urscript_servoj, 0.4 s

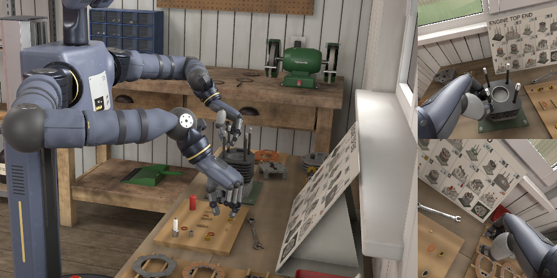R joints 89 71 -92 109 62 -61 48, 558 -347 115, 0 0 -100, 100 -5 0, 10, tips 15 29 125, 15 65 126, 7 43 74, -10 40 66, -21 39 59. L joints 79 55 -82 130 47 -68 99, 492 108 136, 7 -43 -90, -99 -15 0, 0, tips 16 -35 124, 16 -57 126, 6 -44 67, -10 -41 60, -21 -40 54. Torso joints 580. Base. Camera 721 -1410 608, -18 94 -29, 98 20 4
servoj([1.5509, 1.2391, -1.5991, 1.8955, 1.0877, -1.0577, 0.8407]) # right
rq_move(230) # right
set_thumb([0.015, 0.029, 0.125]) # right
set_index([0.015, 0.065, 0.126]) # right
set_middle([0.007, 0.043, 0.074]) # right
set_ring([-0.010, 0.040, 0.066]) # right
set_little([-0.021, 0.039, 0.059]) # right
servoj([1.3802, 0.9566, -1.4349, 2.2739, 0.8236, -1.1887, 1.7282]) # left
rq_move(254) # left
set_thumb([0.016, -0.035, 0.124]) # left
set_index([0.016, -0.057, 0.126]) # left
set_middle([0.006, -0.044, 0.067]) # left
set_ring([-0.010, -0.041, 0.060]) # left
set_little([-0.021, -0.040, 0.054]) # left
set_torso([0.580])
set_base([0.000, 0.000, 0.0000])

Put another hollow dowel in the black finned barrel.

servoj([1.5509, 1.2388, -1.5992, 1.8959, 1.0869, -1.0584, 0.8414]) # right
set_index([0.015, 0.064, 0.126]) # right
servoj([1.4006, 0.9136, -1.4851, 2.2527, 0.8093, -1.2376, 1.7147]) # left
rq_move(255) # left
set_thumb([0.017, -0.040, 0.123]) # left
set_index([0.017, -0.053, 0.124]) # left
set_base([0.000, 0.000, 0.0003])
